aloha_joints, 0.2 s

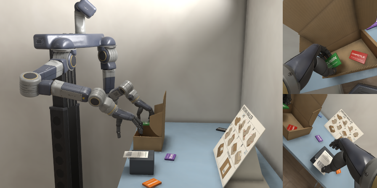R joints 77 74 -105 95 95 -34 -32, 497 -264 1022, 13 11 -98, 76 63 17, 86, tips 15 -4 125, 21 97 125, 4 97 125, -12 98 122, -27 98 106. L joints -9 3 -27 109 -32 -93 58, 406 99 967, 0 0 -100, -88 -48 0, 45, tips 16 -15 124, 21 -75 125, 4 -75 125, -12 -73 122, -27 -71 109. Torso joints 726. Base. Camera 1170 -1468 1486, -44 88 -20, 89 45 -1
[-0.149, 0.048, -0.472, 1.902, -0.553, -1.621, 1.007, 0.46, 0.016, -0.015, 0.124, 0.021, -0.075, 0.125, 0.004, -0.075, 0.125, -0.012, -0.073, 0.122, -0.027, -0.071, 0.109, 1.345, 1.284, -1.825, 1.656, 1.667, -0.595, -0.560, 0.89, 0.015, -0.004, 0.125, 0.021, 0.097, 0.125, 0.004, 0.097, 0.125, -0.012, 0.098, 0.122, -0.027, 0.098, 0.106, 0.726, 0.000, 0.000, 0.000]

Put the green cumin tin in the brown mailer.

[-0.123, 0.034, -0.446, 1.805, -0.544, -1.498, 1.021, 0.31, 0.016, -0.038, 0.119, 0.021, -0.062, 0.123, 0.004, -0.068, 0.123, -0.013, -0.071, 0.121, -0.027, -0.071, 0.109, 1.347, 1.285, -1.826, 1.658, 1.667, -0.595, -0.560, 0.89, 0.015, -0.004, 0.125, 0.021, 0.097, 0.125, 0.004, 0.097, 0.125, -0.012, 0.098, 0.122, -0.027, 0.098, 0.106, 0.726, 0.000, 0.000, 0.000]
